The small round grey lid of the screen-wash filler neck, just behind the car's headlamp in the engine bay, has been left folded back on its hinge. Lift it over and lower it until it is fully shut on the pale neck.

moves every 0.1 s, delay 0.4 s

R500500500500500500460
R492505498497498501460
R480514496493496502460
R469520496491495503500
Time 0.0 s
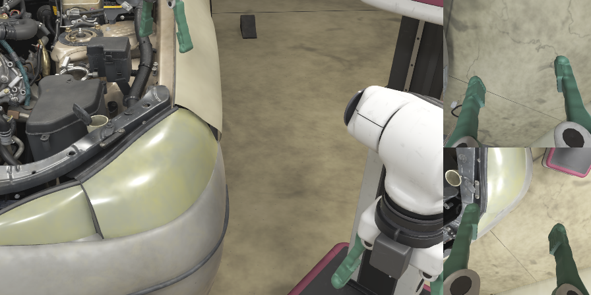C535 R472606491500600500575500434100e491545550 L546621344500600500575500434100e583585389

R460523497491496506460
R455525500492499508460
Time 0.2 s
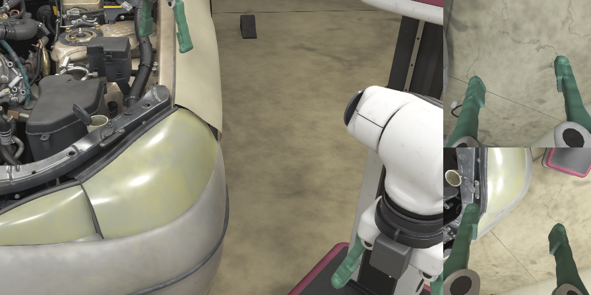C535 R471607491499600498576499435100e492546551 L546621344500600500575500434100e583585389

R453527503492500509460
R453528505494501510460
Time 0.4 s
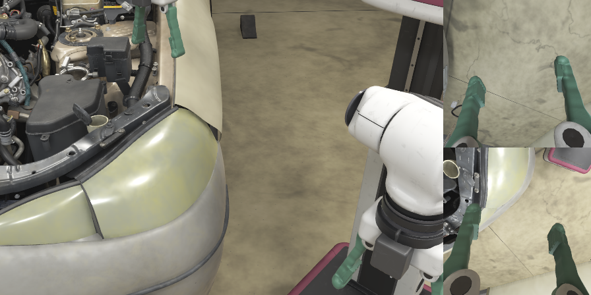C535 R464611490498600491578496438089e492554551 L546621344500600500575500434100e583585389

R454530507496502512460
R455532508498502512460
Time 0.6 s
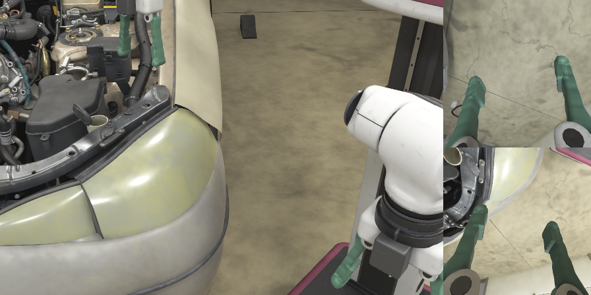C535 R455617490493599485579496439072e493564550 L546621344500600500575500434100e583585389

R457533511500502512460
R460533513503503512464
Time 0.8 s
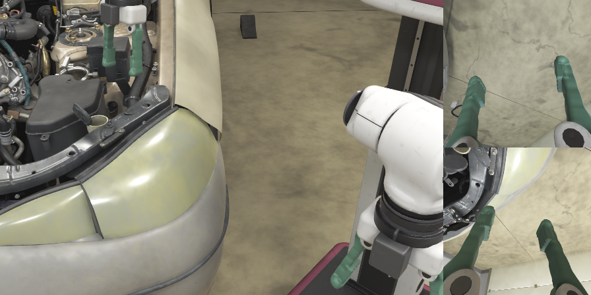C535 R444623491487597480579498439054e494572547 L546621344500600500575500434100e583585389

R464532514505503511500
R469530514508502510500
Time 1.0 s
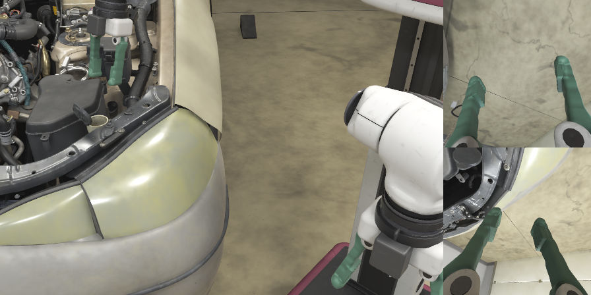C535 R434630493479595478578503438036e495580543 L546621344500600500575500434100e583585389

R474528514510501509500
R480526514511500507500
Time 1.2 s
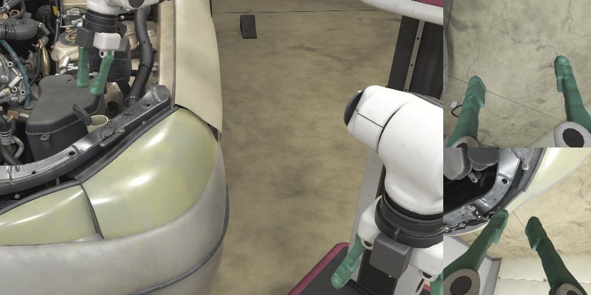C535 R425638496471594480577510436018e496587537 L546621344500600500575500434100e583585389

R485523515512500505500
R491519516513500502500
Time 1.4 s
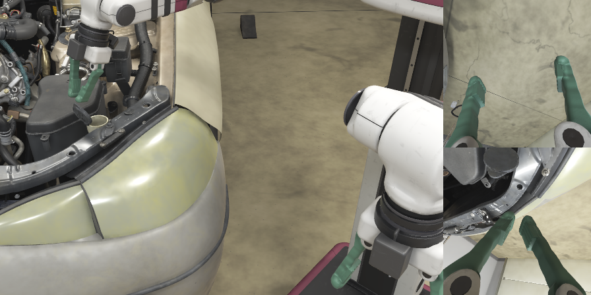C535 R418645499465592486575518436000e495591530 L546621344500600500575500434100e583585389

R496515517513499500500
R502508518510499500500
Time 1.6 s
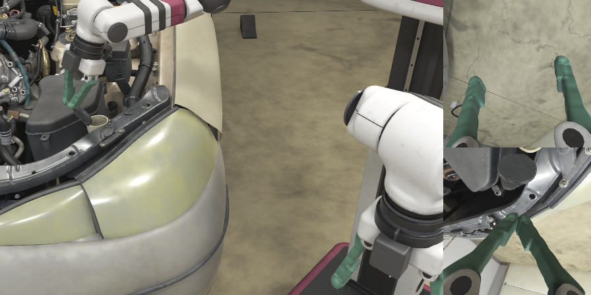C535 R414651502461592493574527438000e495594524 L546621344500600500575500434100e583585389

R509501518505500500500
R513498520
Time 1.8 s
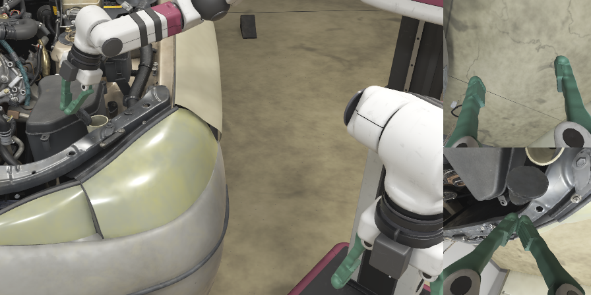C535 R412655506460591501574533441000e494594518 L546621344500600500575500434100e583585389

R515499522 L501499501
R516501522
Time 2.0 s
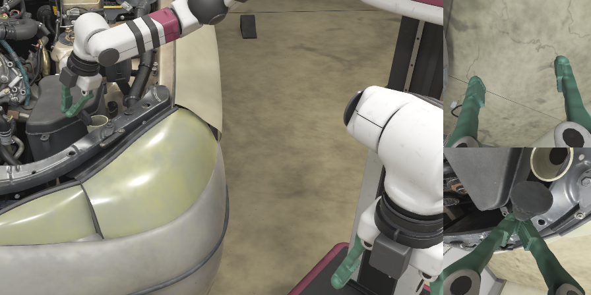C535 R412657509460591508575537445000e494595516 L546622344500600500575500434100e583585389

R515504520
R513507518
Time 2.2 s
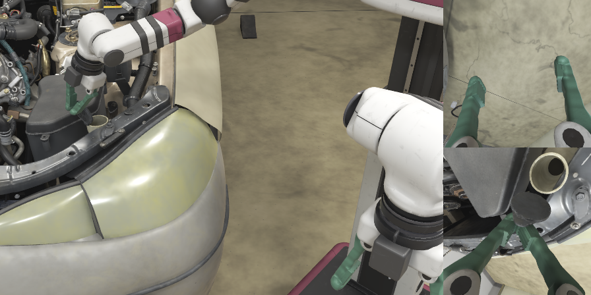C535 R415657514460591509574538445000e496596522 L546622344500600500575500434100e583585389

R512510515
R509511513
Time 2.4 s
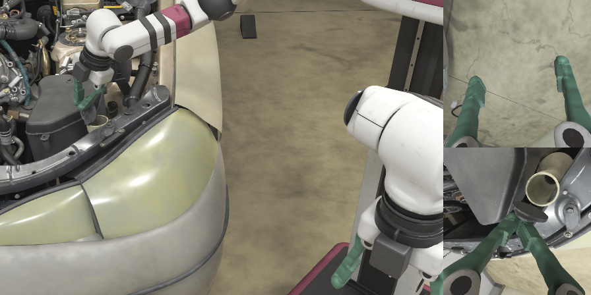C535 R419657519460591509574538445000e500596529 L546621344500600500575500434100e583585389

R507512510
R505511507
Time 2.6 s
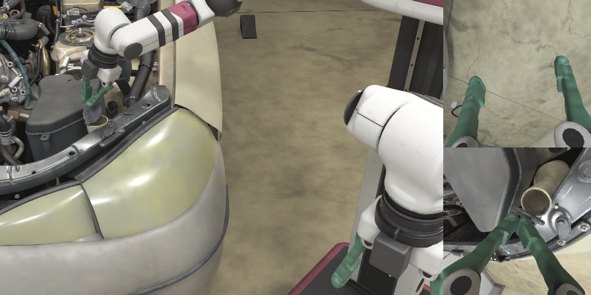C535 R422659523460591509574538445000e502596533 L546621344500600500575500434100e583585389

R504510504
R502508502
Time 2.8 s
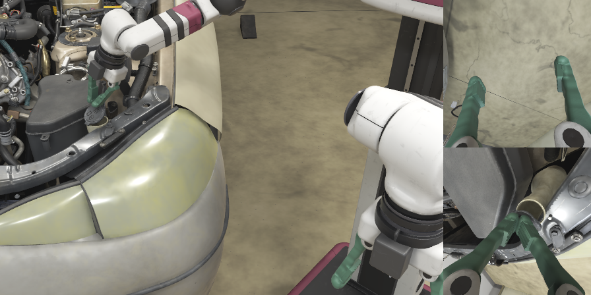C535 R424661526460591509574538445000e504597535 L546621344500600500575500434100e583585389

R501507501
R501506501
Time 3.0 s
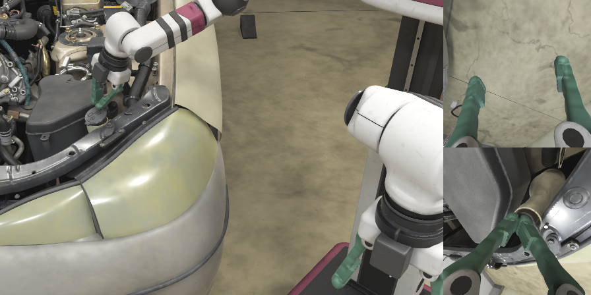C535 R425664527460591509574538445000e505598536 L546621344500600500575500434100e583585389

R501505500
R500505500
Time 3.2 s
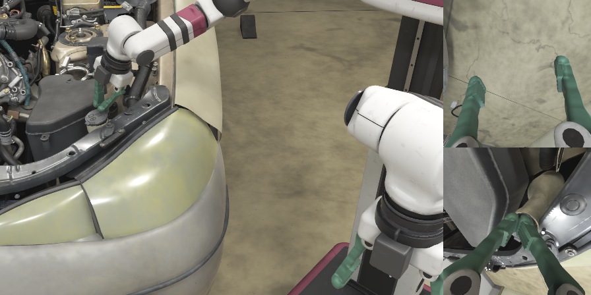C535 R425666528460591509574538445000e505598535 L546621344500600500575500434100e584585389

R500505500
R500507500
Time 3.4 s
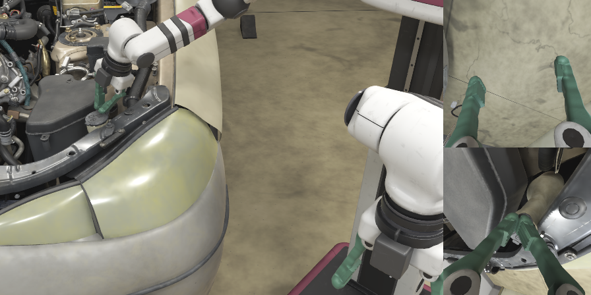C535 R425667528460591509574538445000e506599534 L546621344500600500575500434100e584585389

R500509500
R500510500
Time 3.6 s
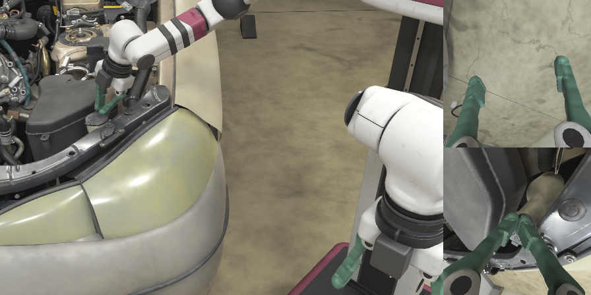C535 R426668528460591509574538445000e505599534 L546621344500600500575500434100e583585389

R500510500
R500512500
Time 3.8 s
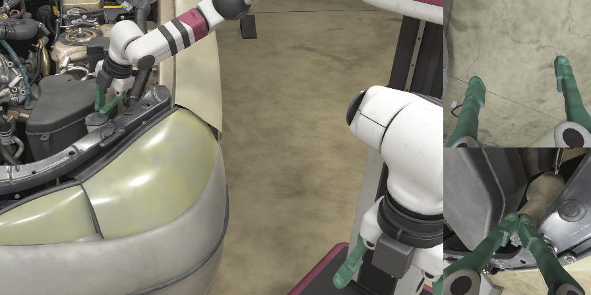C535 R426668528459591510574539445000e505599533 L547621344500600500575500434100e583585389

R500513500
R500515501
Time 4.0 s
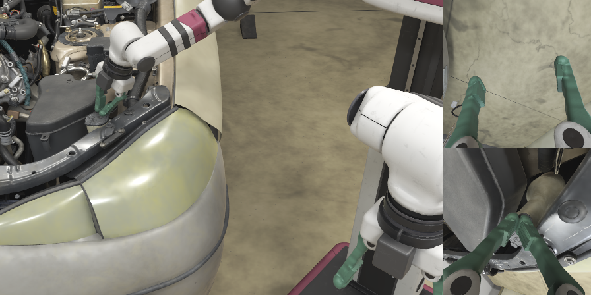C535 R426668528459591510574539446000e505600532 L547621344499600500575500434100e583585389

R500516501
R500517501
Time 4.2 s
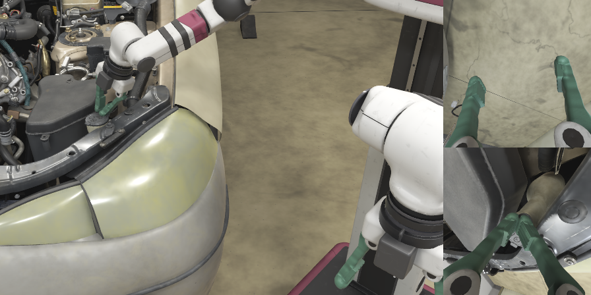C535 R426668528459591510574540446000e505600532 L547621344499600500575501434100e583585389

hold
hold
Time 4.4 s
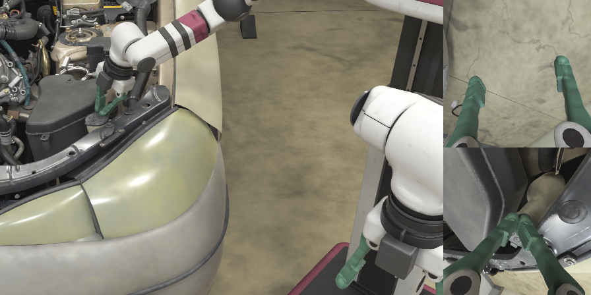C535 R426668528459590510574540446000e505600531 L547621344499600500575501434100e583585389

R500505501
R500493501499501498540
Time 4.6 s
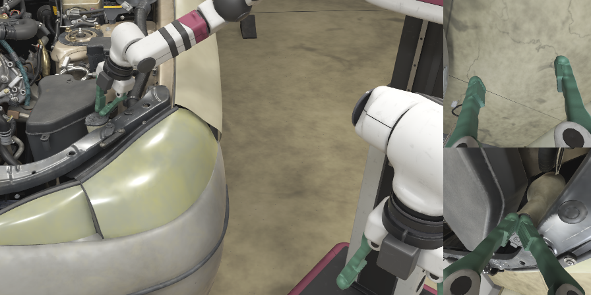C535 R426668528458590510574540446000e505600531 L548621343499600500575501434100e584585389

R502477500500500499540
R505462499500500500540
R510457498500500501540
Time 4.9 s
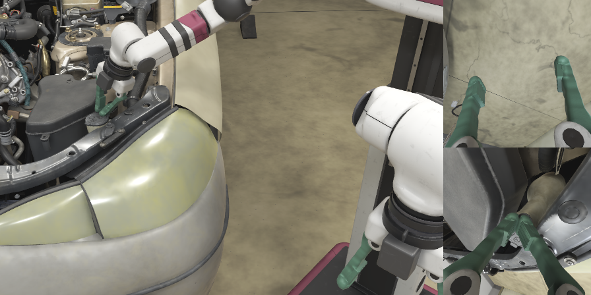C535 R426668528459591510574540446000e505600532 L548621344499600500575501434100e584585389

R512460498500500500540
R510468498499500499540
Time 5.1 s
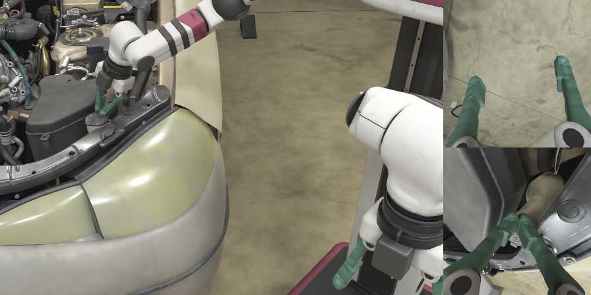C535 R425666528460591510574538445000e506598537 L546622344500600500575500434100e583585389

R508476498499500499540
R506483498500500499540
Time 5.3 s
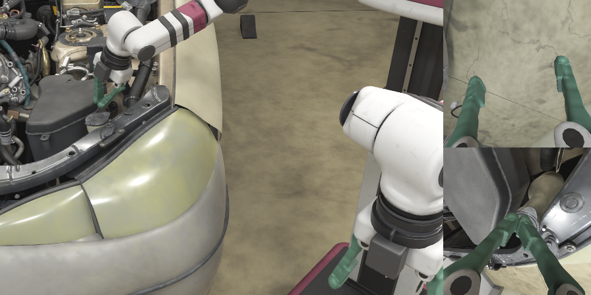C535 R427657528460591510574539445005e506593544 L546621344500600500575500434100e583585389

R505489498500500500540
R503494499500500500540
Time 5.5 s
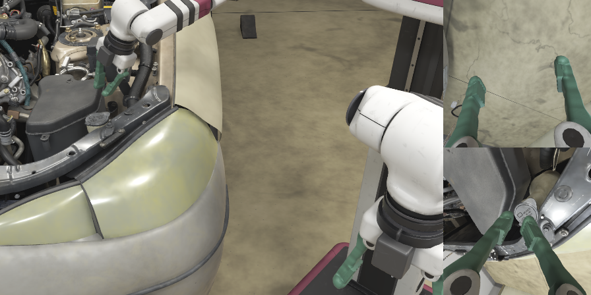C535 R430649527460591510574539445022e507588549 L547621344500600500575500434100e583585389

R501498500500500500540
R500500500500500500538
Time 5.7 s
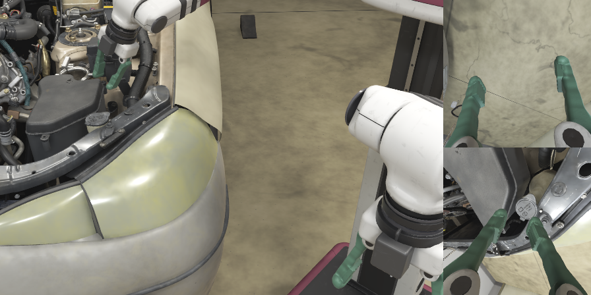C535 R431644527460591509574538445039e506584552 L546621344500600500575500434100e583585389

hold
hold
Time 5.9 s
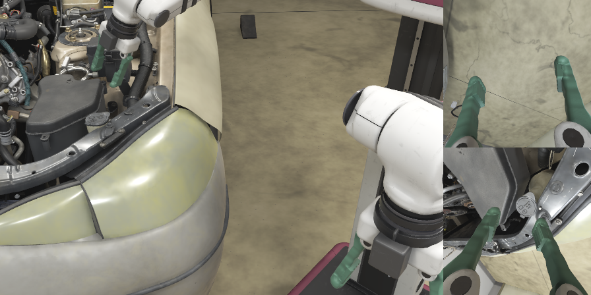C535 R432642526460591509574538445057e506583553 L546621344500600500575500434100e583585389

hold
hold
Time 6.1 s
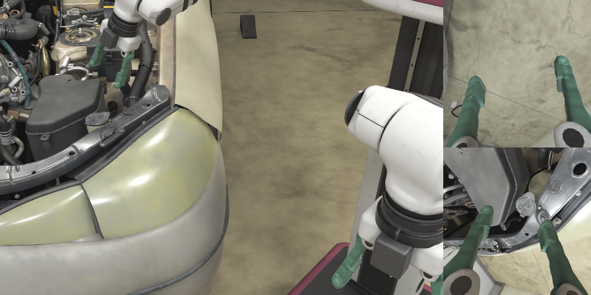C535 R432642527460591509574538445075e506583553 L546621344500600500575500434100e583585389

hold
hold
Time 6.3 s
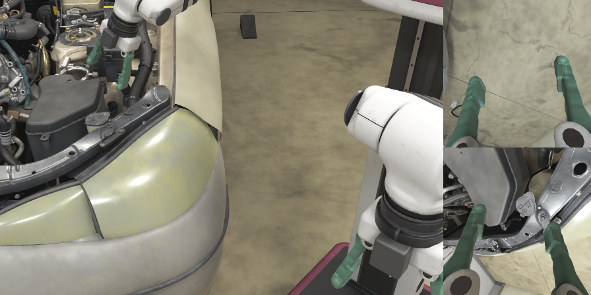C535 R432642527460591509574538445093e506583553 L546621344500600500575500434100e583585389

hold
hold
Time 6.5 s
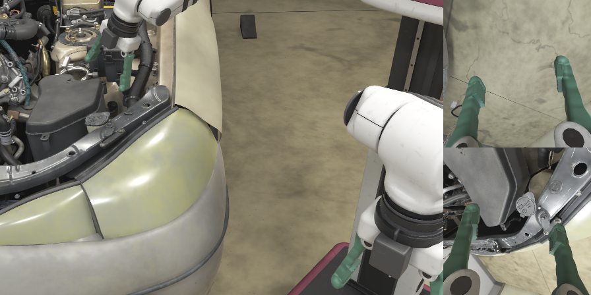C535 R432642527460591509574538445100e506583553 L546621344500600500575500434100e583585389

hold
hold
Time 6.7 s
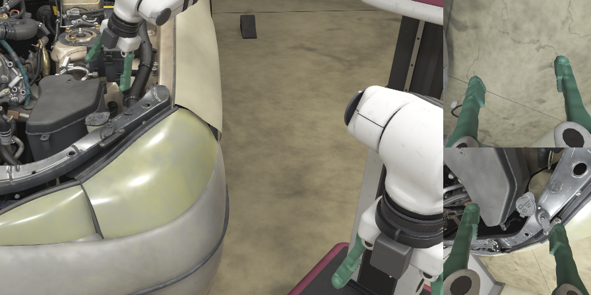C535 R432642527460591510574538445100e506583553 L546621344500600500575500434100e583585389

hold
hold
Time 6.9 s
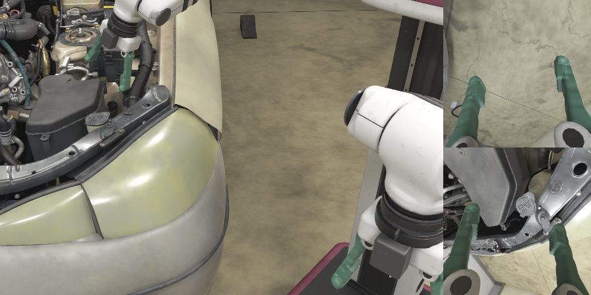C535 R432642527460591509574538445100e506583553 L546621344500600500575500434100e583585389

hold
hold
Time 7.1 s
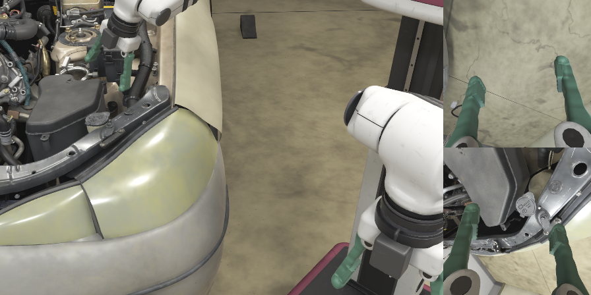C535 R432642527460591509574538445100e506583553 L546621344500600500575500434100e583585389

hold
hold
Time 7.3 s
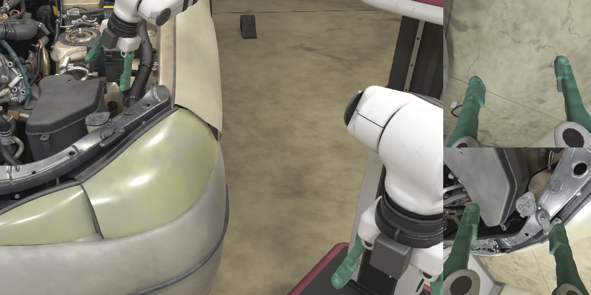C535 R432642527460591509574538445100e506583553 L546621344500600500575500434100e583585389

done
